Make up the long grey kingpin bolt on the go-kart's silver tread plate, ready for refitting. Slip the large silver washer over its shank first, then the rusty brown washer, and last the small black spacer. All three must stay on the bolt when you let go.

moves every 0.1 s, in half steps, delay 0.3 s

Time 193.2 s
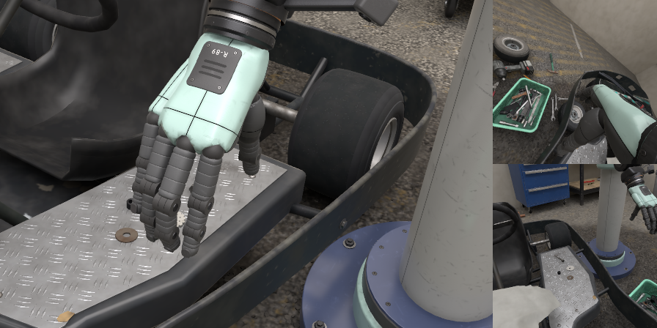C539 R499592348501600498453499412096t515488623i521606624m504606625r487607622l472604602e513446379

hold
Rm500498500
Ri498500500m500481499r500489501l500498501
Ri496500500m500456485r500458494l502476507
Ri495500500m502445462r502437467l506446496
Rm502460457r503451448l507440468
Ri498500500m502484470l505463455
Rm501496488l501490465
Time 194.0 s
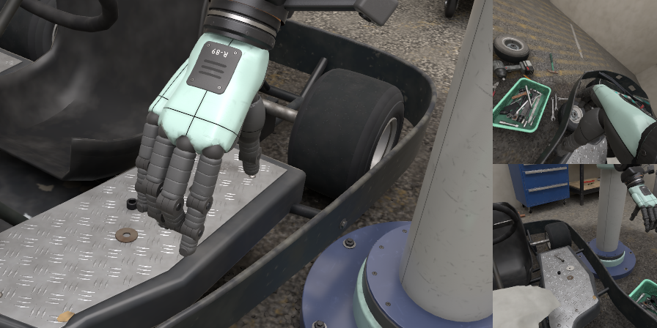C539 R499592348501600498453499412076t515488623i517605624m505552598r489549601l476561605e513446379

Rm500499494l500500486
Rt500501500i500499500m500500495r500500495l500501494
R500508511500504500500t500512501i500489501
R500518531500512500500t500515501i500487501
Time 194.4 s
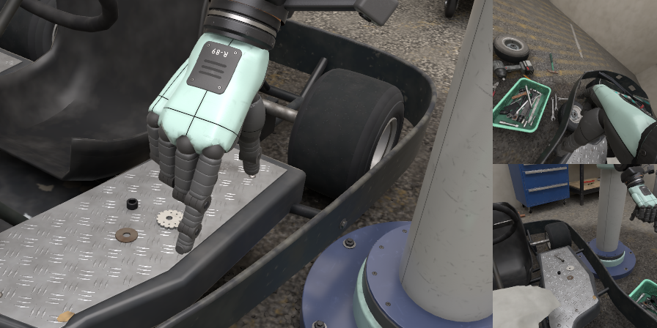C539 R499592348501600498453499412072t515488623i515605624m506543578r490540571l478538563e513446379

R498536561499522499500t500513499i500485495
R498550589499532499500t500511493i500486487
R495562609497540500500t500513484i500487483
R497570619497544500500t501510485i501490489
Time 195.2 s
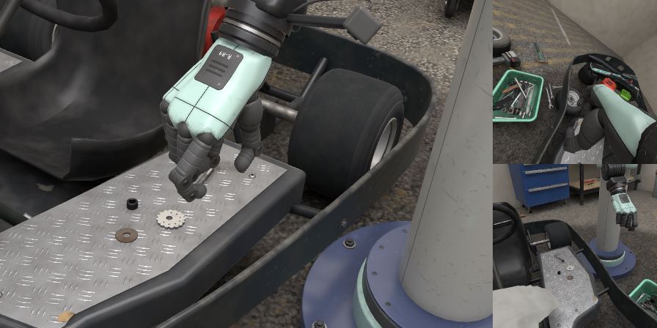C539 R498605371501600496428498430025t517518607i517572608m506544574r490540566l479539560e504459385

R498572626497546500500i500498500e466592573
R498572626497546500500t500500499
R498574626497548500500t500504500i500499500
R498572626499548499500t500501500
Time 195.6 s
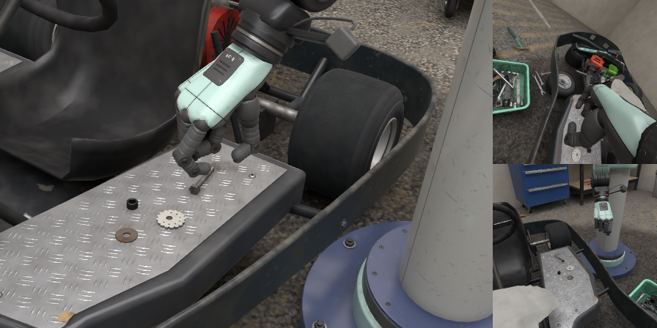C539 R498615389500600495415498447018t517523607i517567608m506544574r490540566l479539560e497473396

R498572626499546499500t500504499i501495498m500500499r500500498l500500499
R498572626499546499500t500501500i500499500m500500501r500501500l501500500
R498574626497546500500t501504499i501497499m500500499r500500499l500500499
R498576623497546500500t501501501i500502501m500500501r500500501l500500501
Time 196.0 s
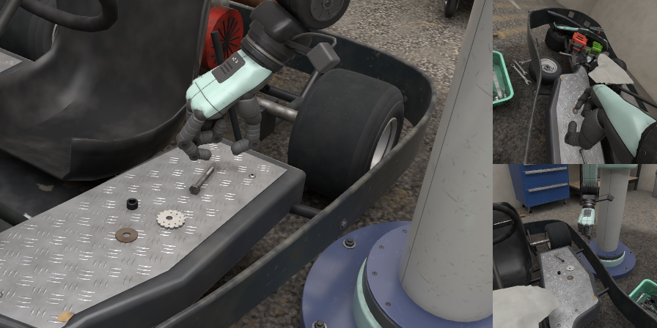C539 R497627408500600493404498471014t517526606i517566607m506544574r490540566l479539559e494487410

R498580620497546500500
R498586617499546499500t500499500
R497590613499546499500
R500594607499546499500
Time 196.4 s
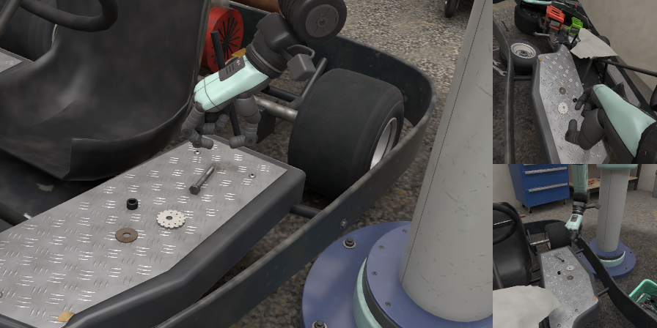C539 R497639428498600492400498495012t518528607i518566608m506544574r490540566l479539560e495499425

R498588598499544499500
R500580585499538499500
R498564566500530500500
R500546548500520500500
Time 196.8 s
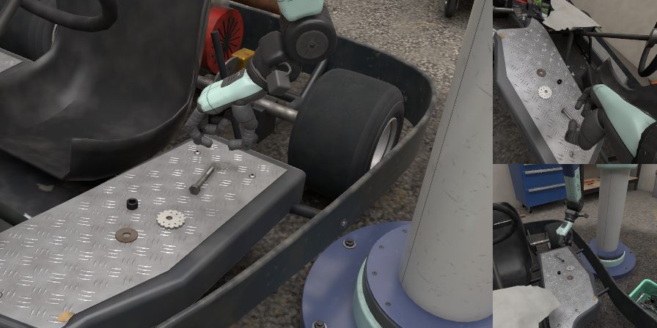C539 R496653445497600491402499520013t518527606i518566608m506544575r490540566l479539560e500512437

R500530528500512500500
R500514514
R500506506
hold
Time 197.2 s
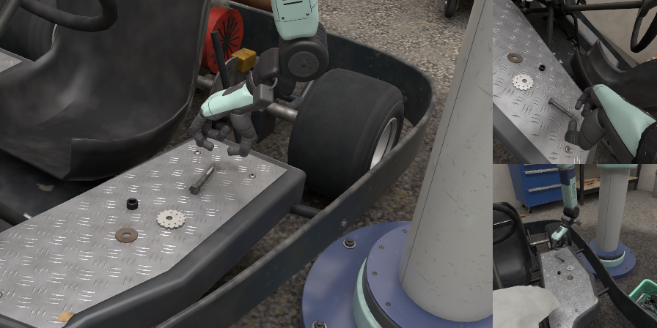C539 R496662454496599491406499533013t518527606i518566608m506544575r490540566l479539560e504519443

hold
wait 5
R491518506
R482538510501500499500
R474554514500500497500
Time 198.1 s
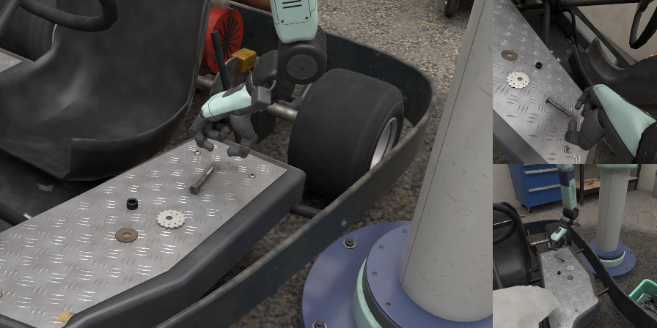C539 R496663455496599491406499534013t518527606i518566608m506544575r490540566l479539560e504520443

R474558514
R479552510500500497500
R487544504
R494536500
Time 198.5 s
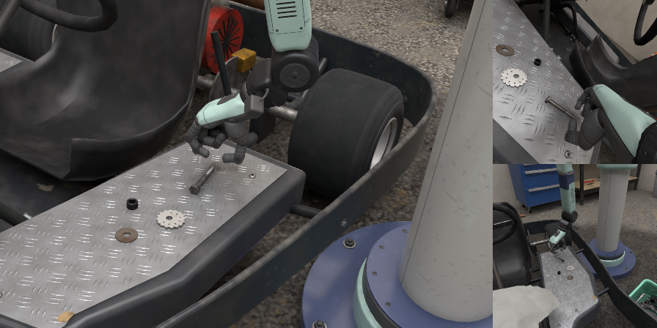C539 R493670457497600491406500534013t518527606i518566608m506544575r490540566l479539560e507525444

R499528499
R499520499
hold
hold
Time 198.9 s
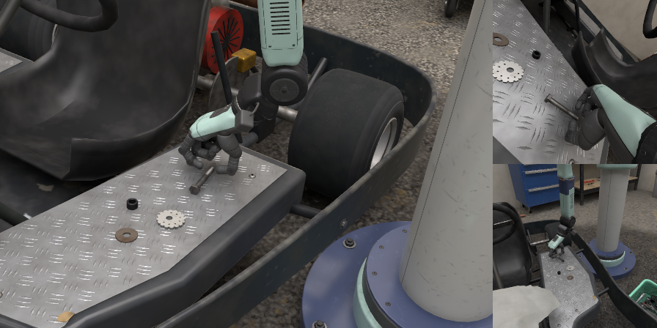C539 R492676457498600491406501534013t518527606i518566608m506544575r490540566l479539560e509531443

Ri499502501
R501502499
hold
Rt500505500i500497501
hold
Ri500496501
